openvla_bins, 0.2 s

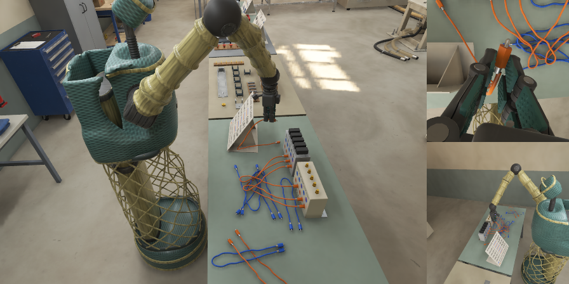R 287 -126 1366, 12 77 63, -39 62 -68, 15. Base. Camera 1141, -5 -76 -65

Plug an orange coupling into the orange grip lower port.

100 151 103 129 126 126 0 128 128 128
